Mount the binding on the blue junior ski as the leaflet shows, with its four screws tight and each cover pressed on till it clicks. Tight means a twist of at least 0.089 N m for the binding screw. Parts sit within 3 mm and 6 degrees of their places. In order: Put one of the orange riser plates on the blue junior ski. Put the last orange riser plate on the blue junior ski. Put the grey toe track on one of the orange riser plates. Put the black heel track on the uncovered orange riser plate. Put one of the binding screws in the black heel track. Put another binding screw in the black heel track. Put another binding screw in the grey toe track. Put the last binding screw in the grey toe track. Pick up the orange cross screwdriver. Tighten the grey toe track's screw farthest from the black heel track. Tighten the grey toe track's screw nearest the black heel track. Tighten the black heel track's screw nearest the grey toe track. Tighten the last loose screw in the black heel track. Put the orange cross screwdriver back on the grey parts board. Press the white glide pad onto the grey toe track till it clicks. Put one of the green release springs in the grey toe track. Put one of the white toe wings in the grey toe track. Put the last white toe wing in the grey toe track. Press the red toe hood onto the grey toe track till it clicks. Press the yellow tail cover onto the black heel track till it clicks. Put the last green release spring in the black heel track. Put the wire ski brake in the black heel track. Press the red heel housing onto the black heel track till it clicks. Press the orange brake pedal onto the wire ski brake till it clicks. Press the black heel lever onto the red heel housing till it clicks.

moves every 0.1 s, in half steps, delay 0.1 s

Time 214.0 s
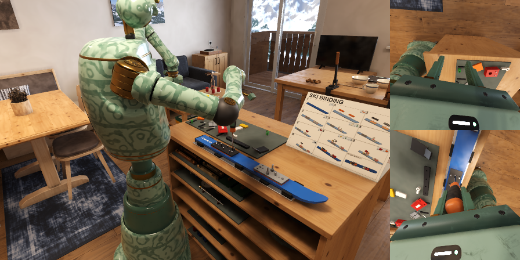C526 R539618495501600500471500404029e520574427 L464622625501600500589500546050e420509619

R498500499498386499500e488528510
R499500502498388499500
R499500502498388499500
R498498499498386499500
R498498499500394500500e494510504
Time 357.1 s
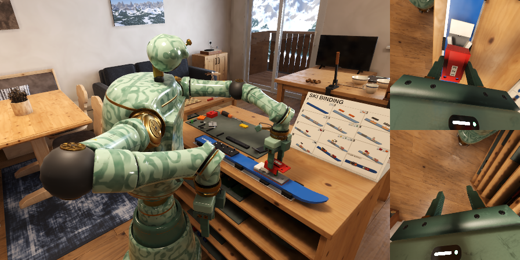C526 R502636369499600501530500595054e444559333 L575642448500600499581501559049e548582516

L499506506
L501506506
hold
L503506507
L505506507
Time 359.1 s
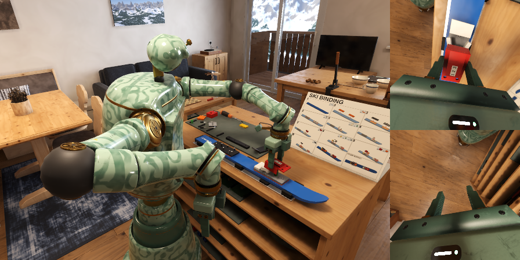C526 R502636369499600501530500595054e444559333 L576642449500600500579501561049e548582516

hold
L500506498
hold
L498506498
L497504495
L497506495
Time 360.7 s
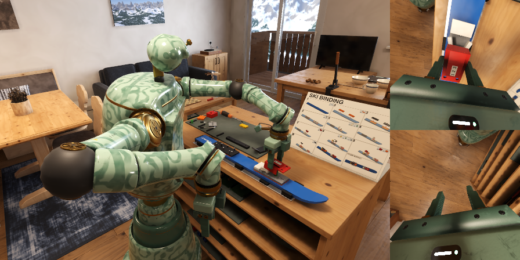C526 R502636369499600501530500595054e444559333 L575642448500600500579500561049e548582515

L496506501500504502500
L496506501500506502500
hold
L498504502500498502500
L498506502500494502500
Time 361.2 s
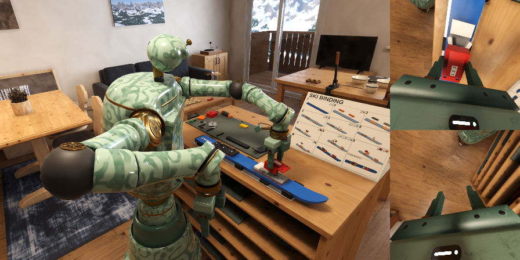C526 R502636369499600501530500595054e444559333 L575642448500600500580500560049e548582515

L500506500
L498506500500500500500
L498506500500506500500
hold
hold
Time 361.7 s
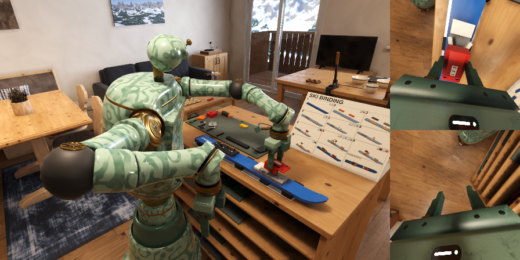C526 R502636369499600501530500595054e444559333 L575642448500600500580500560049e548582515

L498504502
L498494502500498502500
L500484500500496502500
L507480495498496500500
L511484494498496500500
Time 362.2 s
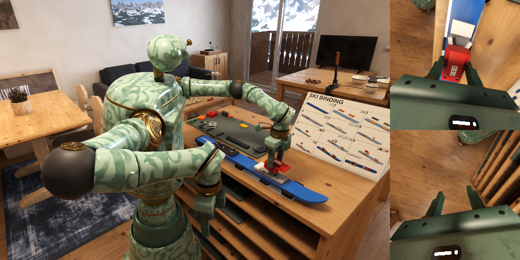C526 R502636369498600501530500595054e444559333 L575641448499600500579501561049e548581515

L507492495
hold
hold
hold
L494504509500504498500
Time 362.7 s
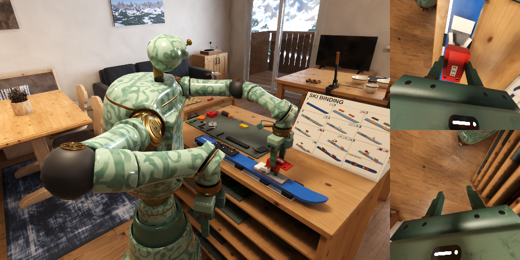C526 R502636369499600501530500595054e444559333 L577639447499600499578501562049e548580514

L489508514500508500500
L490504510
L495500503
hold
hold
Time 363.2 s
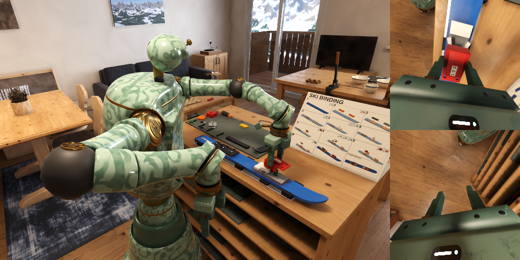C526 R502636369499600501530500595054e444559333 L575640449499600499580501560049e548581516

L500500502
L500504502
L500508500
L500510500
L498510500
L498508502
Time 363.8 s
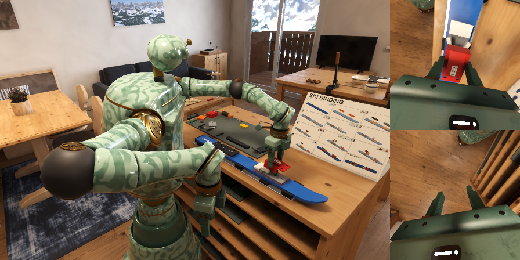C526 R502636369499600501530500595054e444559333 L575642449499600499580501560049e548582516

L498510502
L500514502
L500520502
L498524502
L498528502
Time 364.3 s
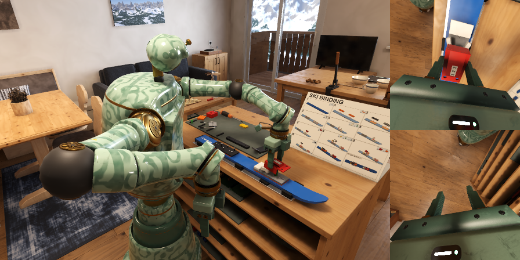C526 R502636369499600501530500595054e444559333 L575642449499600499580501560049e548582516

L500500500
L500500502
hold
hold
hold
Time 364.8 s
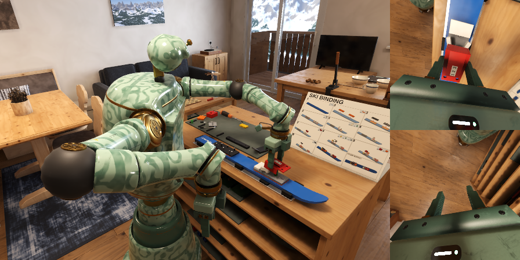C526 R502636369498600501530500595054e444559333 L576642449499600499580501560049e548582516

hold
hold
L498504502
hold
hold
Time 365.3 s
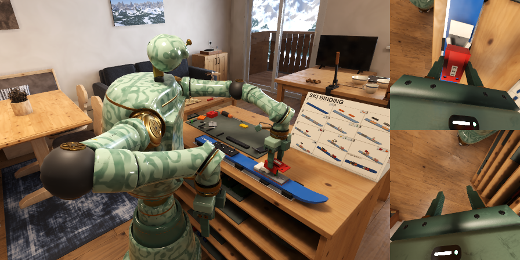C526 R502636369499600501530500595054e444559333 L575642449499600499580501560049e548582516

hold
L500506502
L498506500
hold
L498506502
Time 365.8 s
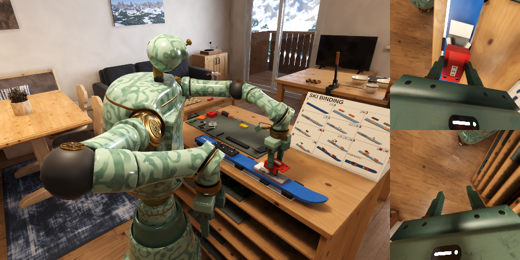C526 R502636369499600501530500595054e444559333 L575642449500600499580501560049e548582516

L495504503500500500500
L497506504
L499506504
L504504503
L504506503
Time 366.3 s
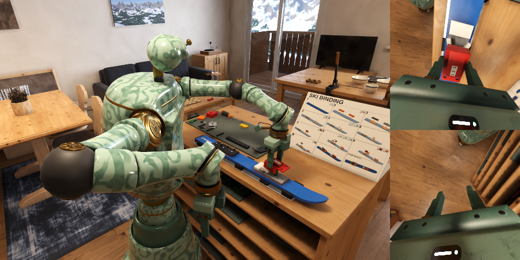C526 R502636369499600501530500595054e444559333 L575642449500600499580501560049e548582517

hold
L502506500
L502504498
L502506498
hold
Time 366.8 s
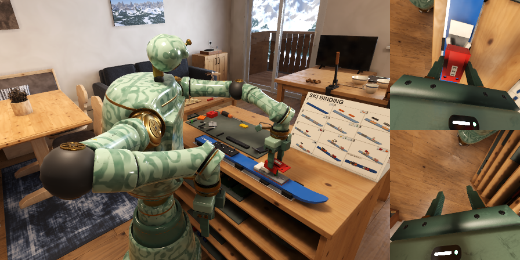C526 R502636369499600501530500595054e444559333 L576642449499600500580501560049e548582516

L498504500
L496504497
L496506499
hold
L494504501
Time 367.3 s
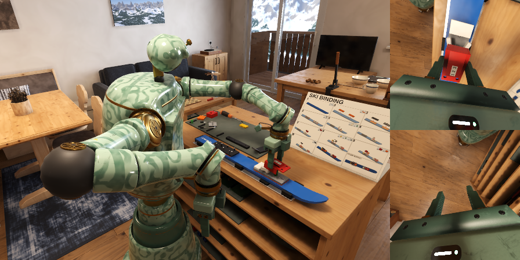C526 R502636369499600501530500595054e444559333 L575642449500600500580500560049e548582516

L493506503
hold
L497504504
L499506506
L500506508
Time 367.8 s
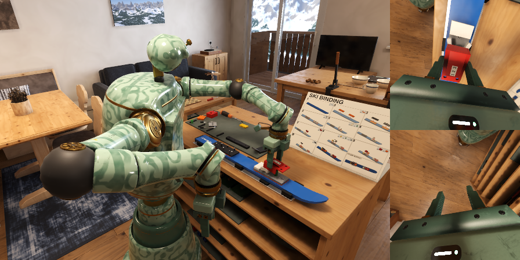C526 R502636369499600501530500595054e444559333 L575642449500600499580500559049e548582517

L501506506
L503506505
L505506505
L505506503
L508506502
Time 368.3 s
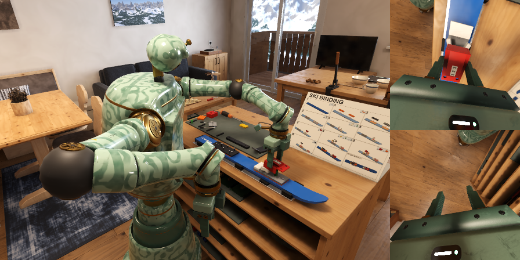C526 R502636369499600501530500595054e444559333 L575642449499600499580501560049e548582517

L508504502
L508506502
hold
L510506500
L509506498
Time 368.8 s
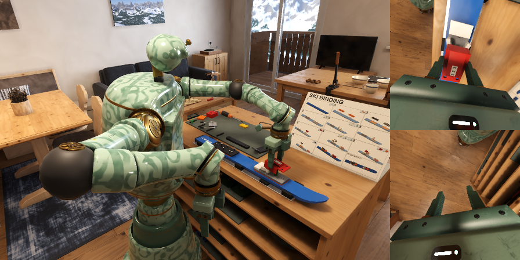C526 R502636369499600501530500595054e444559333 L576642449499600499580501560049e548582516

hold
L505504503
L503504505
L501506504500498498500
hold
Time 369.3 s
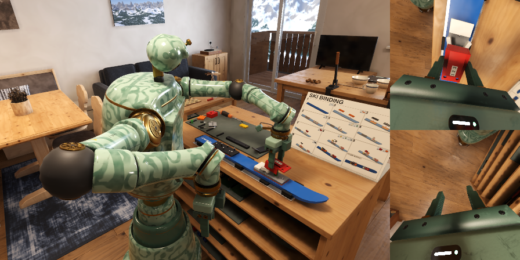C526 R502636369499600501530500595054e444559333 L576642449499600499580501560049e548583516

L502506502500496498500
L500506502
hold
L498506500
L496506497
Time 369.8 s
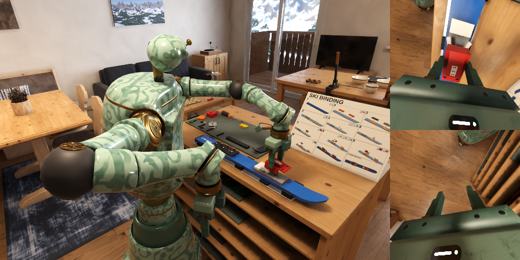C526 R502636369499600501530500595054e444559333 L576642449500600499579501562049e548582516

L494506499
L492506498
L493504496
L493504496
L492506498500500502500
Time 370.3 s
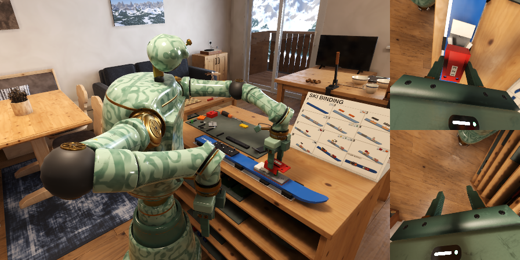C526 R502636369499600501530500595054e444559333 L575642448501600500579500562049e548582516

L492504500
hold
L491504502
L491506502
L493506503
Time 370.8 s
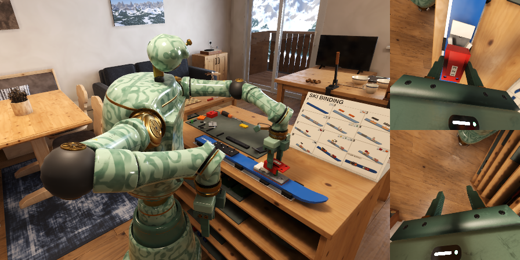C526 R502636369498600501530500595054e444559333 L575642449501600500579500561049e548582516

L493504505
hold
L497506504
L499506504
L501506506
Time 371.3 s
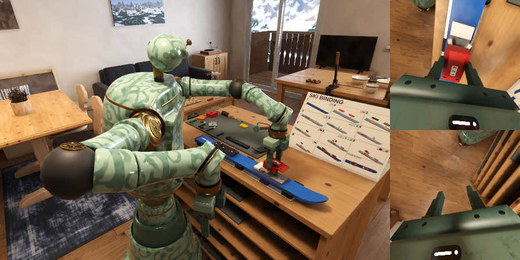C526 R502636369499600501530500595054e444559333 L574642449500600499579500561049e548582517

hold
L503506505
L505504505
L505506505
L507506506
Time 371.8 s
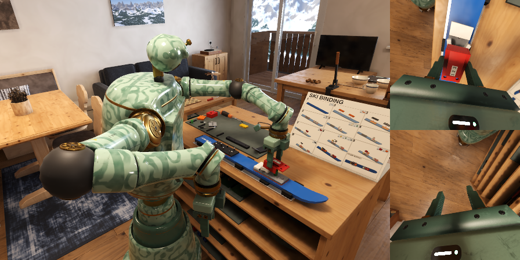C526 R502636369499600501530500595054e444559333 L575642450499600499579501562049e548582517

L507506504
L508504502
L510506502
L512506502
L512504502
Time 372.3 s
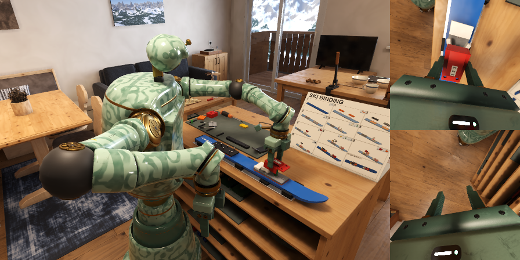C526 R502636369499600501530500595054e444559333 L575642450499600499579501562049e548582517

L514506503
hold
L511504504
L507506504501498496500
L504506503
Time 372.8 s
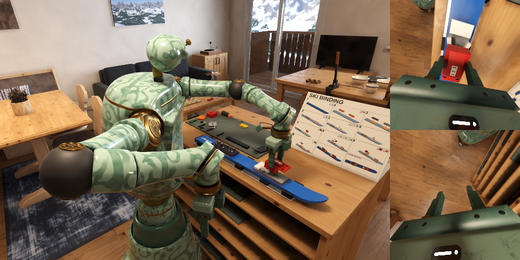C526 R502636369499600501530500595054e444559333 L576642449498600499578502562049e548582516

L502506502501498496500
L505504503500496498500
L505506503500496500500
L504506503
L502504502500498498500
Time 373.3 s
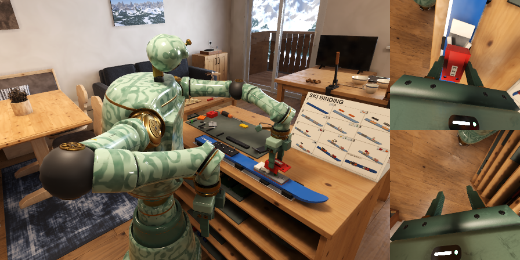C526 R502636369499600501530500595054e444559333 L576642449499600499577501564049e548582516

L500506502
hold
L500504500
hold
hold
L502506502
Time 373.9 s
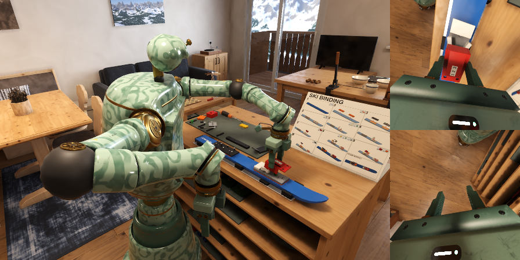C526 R502636369499600501530500595054e444559333 L576642449500600499576501565049e548582516

hold
hold
L500504500
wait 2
L500506498
hold
L501504496
L499504496
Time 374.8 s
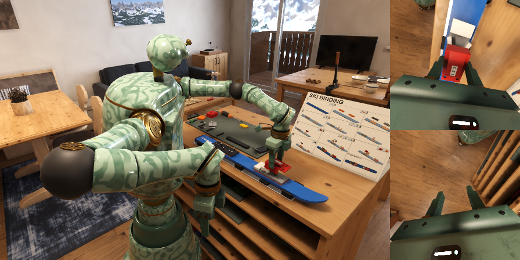C526 R502636369499600501530500595054e444559333 L576642449500600500576500565049e548582515

L499504496
L497504495
L495506495
L495504495
hold
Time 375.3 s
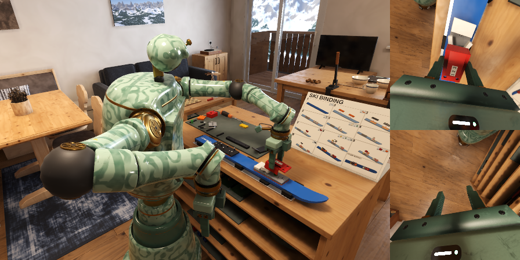C526 R502636369499600501530500595054e444559333 L576643448500600500576500565049e548582515

L495504497
L493504496
L492504498
L490504498
hold
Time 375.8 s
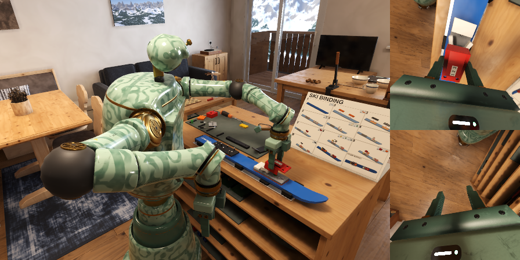C526 R502636369499600501530500595054e444559333 L576643448501600500576499565049e548582515

L488506498
L486504497
L484504499
L486506499
L490506498499502504500
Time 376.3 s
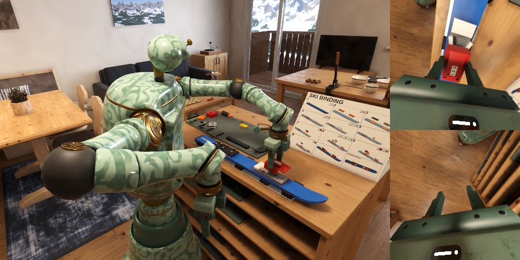C526 R502636369498600501530500595054e444559333 L575642448502600500577499564049e548581516

L495504497499504504500
L498504498499504504500
L500504498499504504500
L502504498498504502500
L502504500
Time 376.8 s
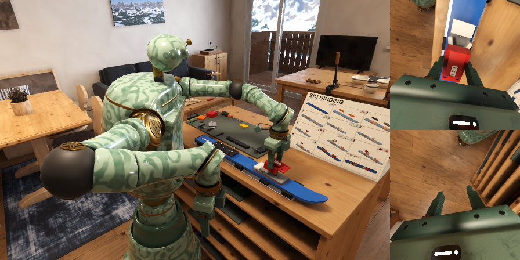C526 R502636369499600501530500595054e444559333 L575642448500600500578500562049e548582515

L502506500
hold
L500504502500500500500
hold
L499506504
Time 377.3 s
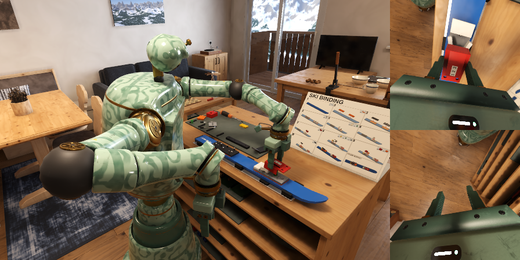C526 R502636369499600501530500595054e444559333 L575642448500600500579500561049e548582515

L497506505
hold
L499506506
L500506508
L500506508
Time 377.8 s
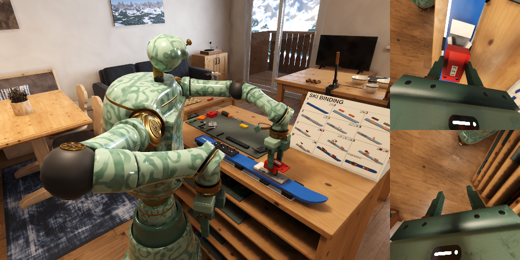C526 R502636369499600501530500595054e444559333 L575642449500600499579500561049e548582516

hold
L501506506
L502506509
hold
L505506507
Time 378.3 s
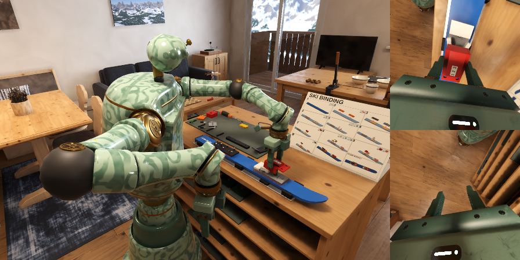C526 R502636369499600501530500595054e444559333 L575642449500600499579501561049e548582517

L507506506
hold
L511506506
L513506507
L513506505
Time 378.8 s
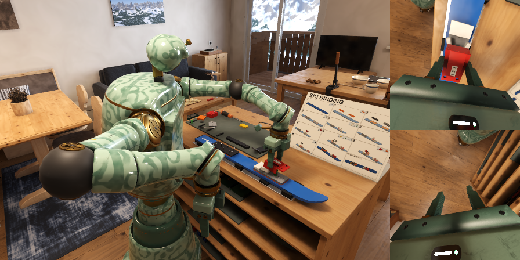C526 R502636369499600501530500595054e444559333 L575642450499600499579502561049e548582517

L513506505
L509506504
L507506504501498496500
L504506503501496496500
L500506502
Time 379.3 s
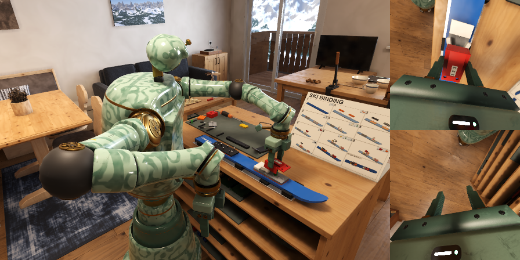C526 R502636369499600501530500595054e444559333 L576642449498600499579502562049e548582516

L498506502500496498500
hold
L498504502
hold
L498506500
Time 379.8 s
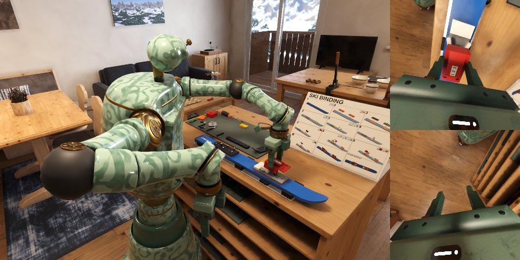C526 R502636369499600501530500595054e444559333 L576642449500600499577500564049e548582517

L500506500
L500504498
hold
L501506496
L499504494
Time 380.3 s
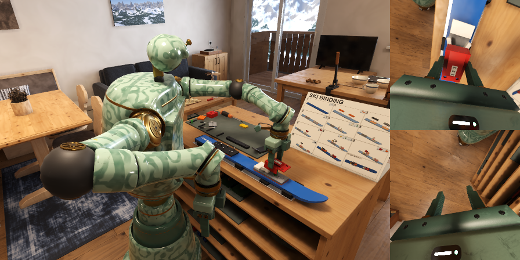C526 R502636369499600501530500595054e444559333 L576642449500600500577500564049e548582516

L497504493
hold
L494504499
L496504499
L500506498
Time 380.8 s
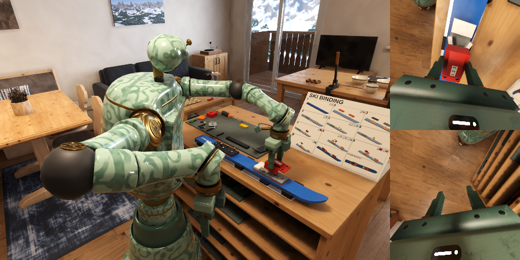C526 R502636369499600501530500595054e444559333 L575642448501600500577500564049e548582515

hold
L498504500
hold
hold
L496506501
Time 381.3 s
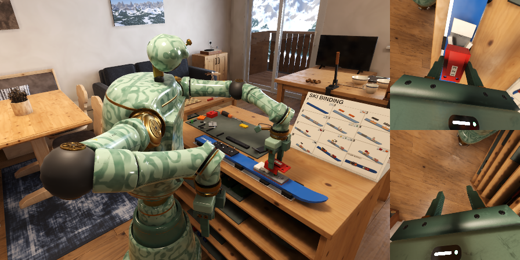C526 R502636369499600501530500595054e444559333 L576643448500600500577500564049e548582515

L495506503
hold
hold
L498494502
L498484500
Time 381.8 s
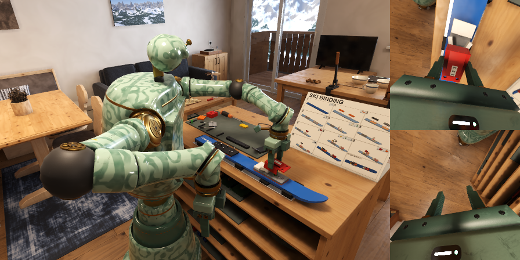C526 R502636369499600501530500595054e444559333 L575642449501600500577500564049e548582516

L504478493500502502500
L509482487500506502500
hold
L502498498
hold
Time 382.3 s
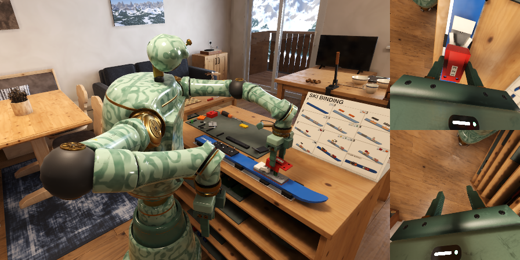C526 R502636369499600501530500595054e444559333 L576639447499600500579501562049e548580514

hold
L497500504495502495500
L494504509490504490500
L494508511488504489500
L496508509489502492500
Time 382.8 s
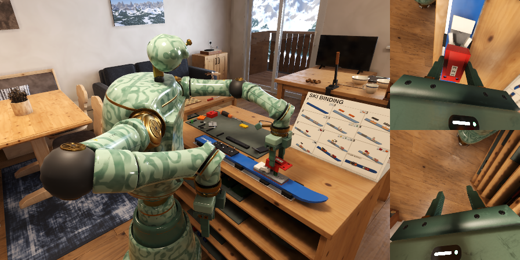C526 R502636369499600501530500595054e444559333 L576640448503600496580500561049e548581518

hold
L498500502
hold
hold
hold
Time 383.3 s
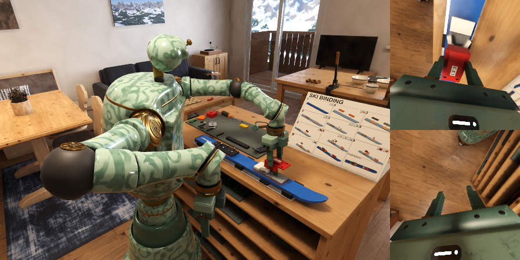C526 R502636369499600501530500595054e444559333 L575641449506599491580500560049e549582522

hold
L500502500
L500506500
L498510500
L498510500498500498500
L500510500
